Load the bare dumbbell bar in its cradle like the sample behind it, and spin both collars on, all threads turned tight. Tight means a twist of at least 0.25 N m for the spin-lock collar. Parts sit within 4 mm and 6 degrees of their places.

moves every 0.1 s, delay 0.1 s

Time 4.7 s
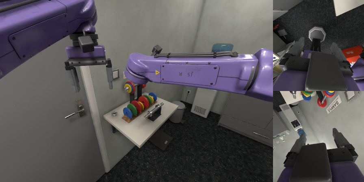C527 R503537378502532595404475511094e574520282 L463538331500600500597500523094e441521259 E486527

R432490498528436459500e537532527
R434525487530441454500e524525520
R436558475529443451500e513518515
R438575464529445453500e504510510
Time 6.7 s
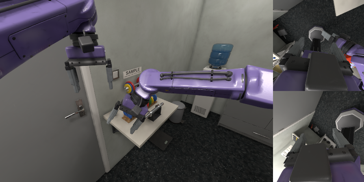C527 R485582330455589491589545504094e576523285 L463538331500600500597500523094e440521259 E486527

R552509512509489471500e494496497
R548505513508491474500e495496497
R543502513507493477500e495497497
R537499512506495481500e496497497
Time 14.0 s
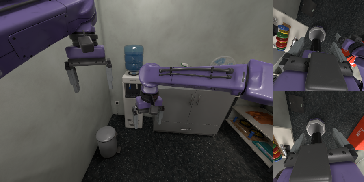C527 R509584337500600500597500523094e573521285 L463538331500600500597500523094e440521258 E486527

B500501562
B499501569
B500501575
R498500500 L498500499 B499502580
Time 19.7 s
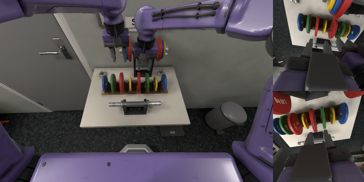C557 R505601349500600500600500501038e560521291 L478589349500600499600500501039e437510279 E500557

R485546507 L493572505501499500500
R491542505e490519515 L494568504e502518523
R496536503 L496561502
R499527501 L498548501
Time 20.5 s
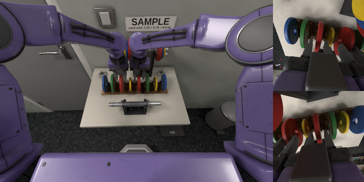C557 R501620351500600500600500502038e555529298 L475620350500600500600500502039e439519290 E500557

hold
hold
R500500500500500500462 L500499499500500500462
hold
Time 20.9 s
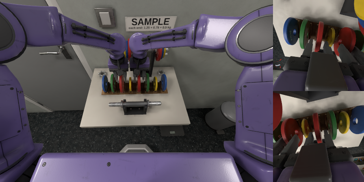C557 R501620351500600500600500502036e555529298 L475620350500600500600500502021e439519290 E500557

hold
hold
R500499499
R500493496 L500493497
R501483491 L500485493
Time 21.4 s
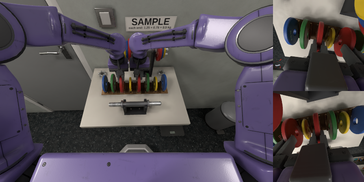C557 R501620351500600500600500502015e555529297 L475620350500600500600500502015e439519289 E500557

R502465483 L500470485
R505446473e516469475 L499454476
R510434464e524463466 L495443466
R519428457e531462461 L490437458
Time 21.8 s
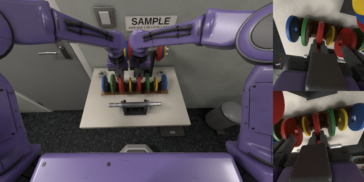C557 R502611345500600499600500502015e559521290 L475613345500600500600500502015e437513281 E500557

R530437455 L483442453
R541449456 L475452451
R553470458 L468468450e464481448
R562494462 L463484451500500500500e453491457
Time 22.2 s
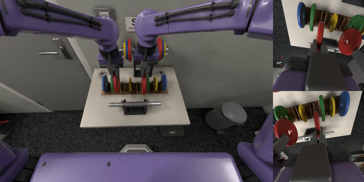C557 R511593334500600500600500502000e572512278 L470597333500600500600500502015e429504267 E500557

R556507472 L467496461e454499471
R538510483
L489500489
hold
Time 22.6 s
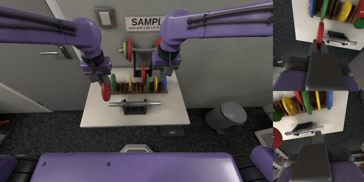C557 R526593326499600500600501502000e584511271 L460596322500600500600500502015e418504260 E500557

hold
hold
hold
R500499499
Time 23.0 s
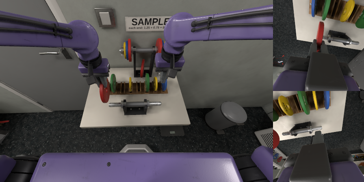C557 R527594325500600500600500502000e584511270 L460597321500600500600500502015e417504259 E500557

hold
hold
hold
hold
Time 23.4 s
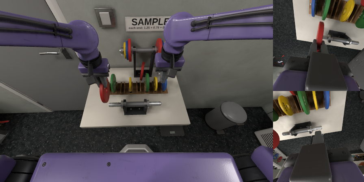C557 R527594325500600500600500502000e584511270 L460596321500600500600500502015e417504260 E500557

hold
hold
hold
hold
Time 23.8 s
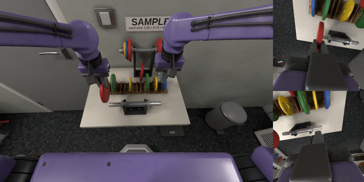C557 R527594326500600500600500502000e584511271 L460596322500600500600500502015e417504260 E500557

hold
R496501505502501500538 L498498497
R491503513504502500500 L495501496e490503501
R482506527508505500500 L489507492e481507502
R474510540511507500500 L485514490e473510504
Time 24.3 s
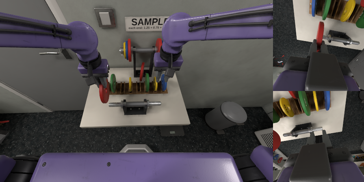C557 R525595328500600502600500501038e582511271 L459597321500600500600500502015e416504260 E500557

R467514553514509500500 L484521487e474513506
R463518561515510500500 L487527486e480512508
R462523565516510500500 L494532485
R465528565515510501500 L500535485
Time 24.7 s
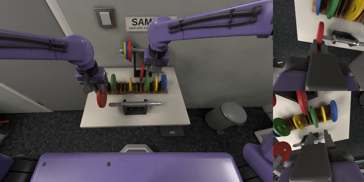C557 R516599343502599514600499492038e572512278 L455605318500600500600500502015e409507261 E500557

R472534561514508501500 L504534486
R479539555511506501500e462530532 L505530488
R488542545e473532530 L505522490
R495542535505502500500e482531527 L504515493
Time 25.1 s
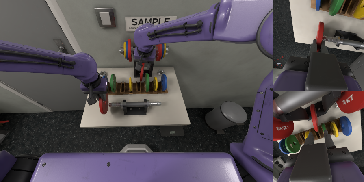C557 R508609361503596526599501484038e557518288 L455616314500600500600500502015e410508265 E500557

R500536525
R502527516
R502516509
hold
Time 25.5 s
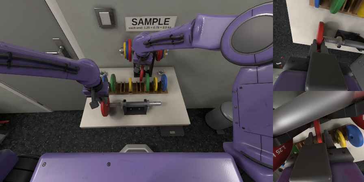C557 R507620370504596529598501483038e552528296 L456620313500600500600500502015e412509268 E500557

hold
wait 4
R501499499 L501496498
hold
hold
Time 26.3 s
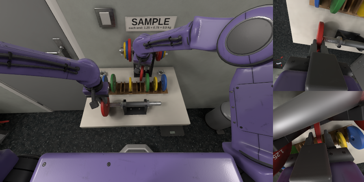C557 R507621370504595530598502483038e552528297 L456620313500600500600500502015e412509268 E500557

R501499499
R501499499
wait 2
R501499499500500500462
hold
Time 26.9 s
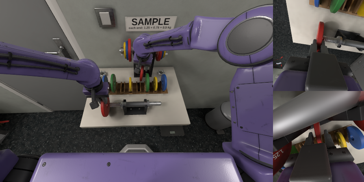C557 R507621370504595530598502483034e552528296 L456620313500600500600500502015e412508268 E500557

hold
hold
R500496498
R500490496
R500479492499500500500
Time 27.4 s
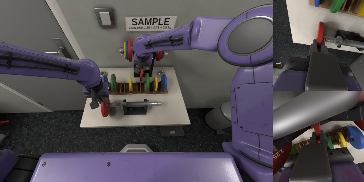C557 R507621370504596529598502483015e552528296 L456620312500600500600500502015e412508268 E500557

R499465486499499500500
R497451477498498500500
R496443469497497501500
R495437462495496501500e518472475
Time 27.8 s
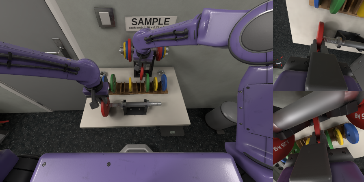C557 R507613366503596526599501484015e553524293 L456620312500600500600500502015e412508267 E500557

R495438457493494501500e520474475
R497441454492493500500e522476474
R502446451491493500500
R511455449491493501500
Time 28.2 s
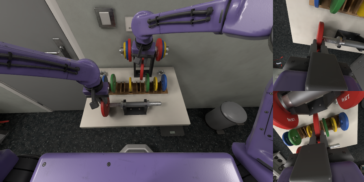C557 R506597354502598518599500489015e559517286 L456620312500600500600500502015e412508267 E500557

R522465450492493501500
R534479453493493501500
R545492458493494500500
R552504464494496500500e550499479
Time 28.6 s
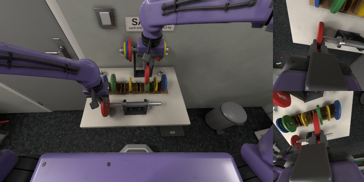C557 R514588338500600508600500497015e571511277 L456620313500600500600500502015e412508268 E500557

R555513468495497500500
R553521470496497500500
R549529469497497500500
R540536468497498500500
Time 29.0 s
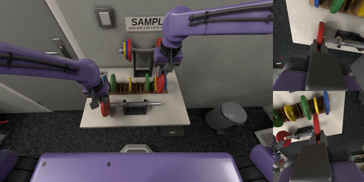C557 R530595329500600503600500500015e586512271 L456620312500600500600500502015e412508267 E500557

R530543466497498500500e528512493
R518546466
R507547468
R499541472
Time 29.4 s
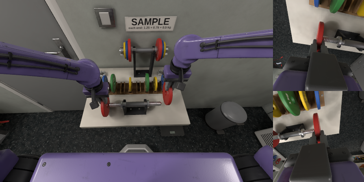C557 R537609320500600501600500502015e592515270 L456620312500600500600500502015e412508268 E500557

R495532478
R494520484
R496509490499500500500
R498501495
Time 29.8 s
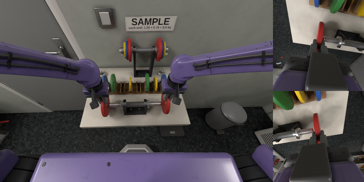C557 R536619315500600500600500502015e591516272 L456620312500600500600500502015e412508268 E500557

hold
hold
hold
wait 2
R500496498
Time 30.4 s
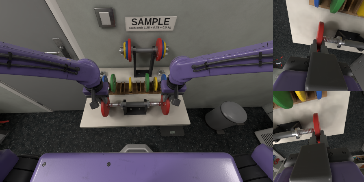C557 R536619315500600500600500502015e590516273 L456620312500600500600500502015e412508268 E500557

R499496497
hold
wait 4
R498497499 L503496499
R495498500 L506497499
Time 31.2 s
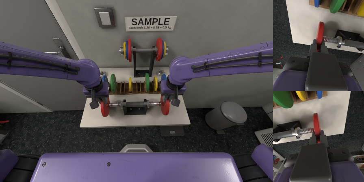C557 R535619314500600500600500502015e590516273 L456620312500600500600500502015e412508268 E500557

R492499500 L511498500
R490498499 L514497500
R488497498e493502507 L519497500
R485496498e491501508 L523496499
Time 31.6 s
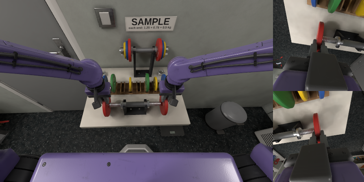C557 R533620315500600500600500502015e587515275 L459620313500600500600500502015e415508269 E500557

R479496498e486500510 L528496498
R473496498 L530496499
R467495497 L530495499e518502510
R464495497 L527495499
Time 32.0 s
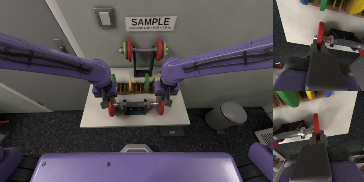C557 R527621315500600500600500502015e582515278 L467621313500600500600500502015e422508273 E500557

R468495497 L521495499
R475495497 L516495499
R485496498 L510496498
R492500498500500500512 L506499498500500500512
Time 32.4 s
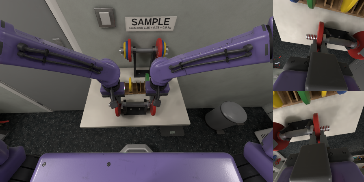C557 R518620314500600500600500502015e576515280 L473620313500600500600500502015e425509274 E500557

L503499498
hold
L500502499
hold
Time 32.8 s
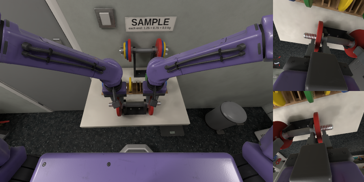C557 R516620315500600500600500502027e574515282 L475620314500600500600500502027e426509276 E500557

hold
hold
R500499499
hold
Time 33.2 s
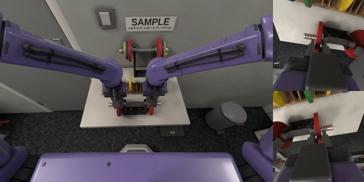C557 R516621315500600500600500502027e574515282 L475620313500600500600500502027e426509276 E500557

hold
hold
hold
hold
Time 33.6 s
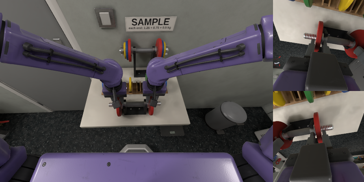C557 R516621315500600500600500502027e574515282 L475620313500600500600500502027e426509275 E500557

R500500501
hold
hold
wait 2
R500491503 L500492503
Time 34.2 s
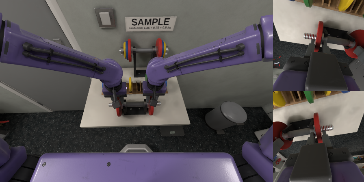C557 R516621315500600500600500502027e574515282 L475620313500600500600500502027e426509275 E500557

R501482507 L500483507
R503469514e513498491 L497469515
R507461521e517499491 L492460522
R517463529 L481461531
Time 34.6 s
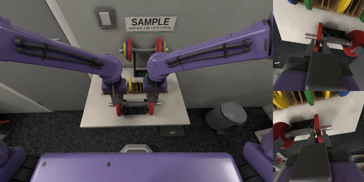C557 R516615317500600500600500502027e575514281 L474615316500600500600500502027e424508274 E500557

R528473536 L470470537
R540490542 L457487542500500500500
R548506546500500500511 L449503546500500500511e472516513
R551519550 L447517548e474521521
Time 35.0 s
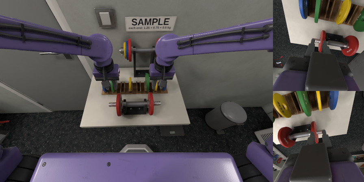C557 R526608330500600500600500502027e584517280 L464607329500600500600500502037e415510274 E500557

R548528551 L450527549e480526527
R537534551 L461535548e490527532
R525537547 L473539545e498528534
R513533539 L486535536
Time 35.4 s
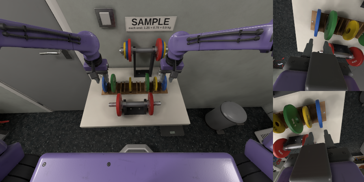C557 R539616345499600499600501502038e587525287 L451615343501600499600499502038e411518283 E500557

R505526529 L494528527
R500516517 L499518516
L501509507
hold
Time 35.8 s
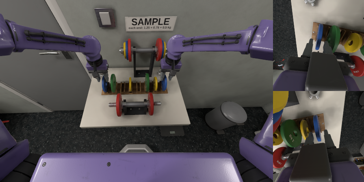C557 R541623352500600499600500502038e585529291 L449622349500600499600500502038e412523288 E500557

hold
hold
hold
hold
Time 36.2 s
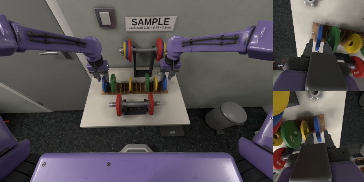C557 R540623352500600500600500502038e585530292 L449623350500600500600500502038e412523289 E500557

hold
R500499500500500500462 L500500500500500500462
hold
L500500500
R500500500
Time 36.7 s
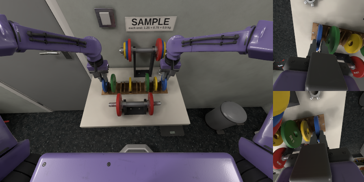C557 R540623352500600500600500502012e585530292 L449623350500600500600500502012e413523289 E500557

R500496498 L500496498
R500490496 L501489495
R500481489e508491489 L501479488
R499470480 L502467479
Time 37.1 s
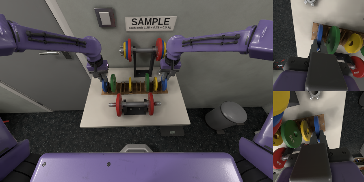C557 R540622351500600499600500502012e585529290 L449621348500600499600500502012e412522287 E500557

R498468467 L504466468
R496473455 L506473460e491480470
R494487446 L509488450e492482471
R491502439 L511501442e494483471
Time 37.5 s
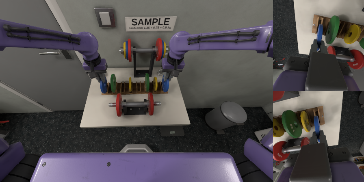C557 R540615342500600500600500502012e588524286 L450614341500600500600500502012e411517281 E500557

R490512437 L512510437e498484472
R490516437 L512514435e501485475
R492514444 L511514442e503488480
R494509455 L509512454e504491486
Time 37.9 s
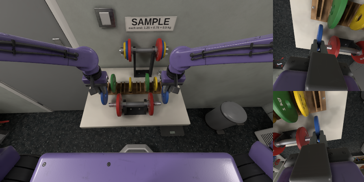C557 R537618324500600500600500502012e591520278 L454617322500600500600500502012e409512272 E500557

R496505470 L506508470
R497502483 L503504484
hold
hold
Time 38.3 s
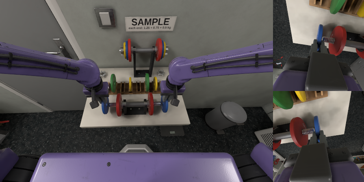C557 R535621315500600500600500502012e591517275 L456620313500600500600500502012e410510269 E500557

hold
R500497499
hold
R499498499 L502498499
R496499499 L504499499
R492499499 L507500499
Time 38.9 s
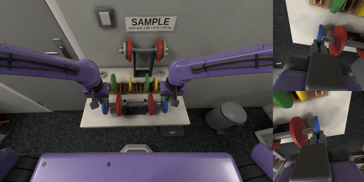C557 R535621315500600500600500502012e591517275 L456621313500600500600500502012e410510269 E500557

R489498499 L508500499
R486498499 L510499499
R484498499 L511498499
R481498499e487500509 L515498499
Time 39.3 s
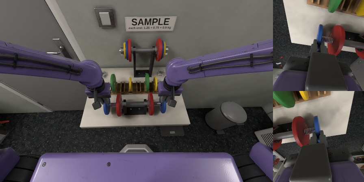C557 R532621315500600500600500502012e587517277 L458621313500600500600500502012e413510271 E500557

R479497498 L520497499
R479497498 L524498499
R483497499 L524498500
R488497499 L518498499
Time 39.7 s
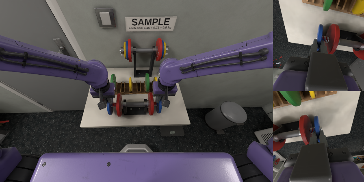C557 R526621314500600500600500502012e583516279 L464621313500600500600500502012e418509273 E500557

R492497499 L511498499
R495500499500500500510 L505500499501500500510
R498500499500500500507 L503500499500500500507
hold
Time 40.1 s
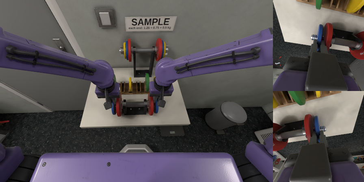C557 R523621315500600500600500502020e581516280 L468621313500600500600500502022e420509274 E500557

hold
hold
hold
R500497503 L500493502
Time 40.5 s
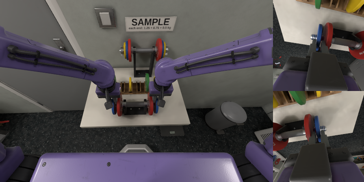C557 R523621315500600500600500502019e581516281 L468621313500600500600500502019e421509274 E500557

R500492508 L501484505e491500494
R500483517 L503472511e489499491
R500477526 L507464518e491499493
R503477536 L516468527e502501504
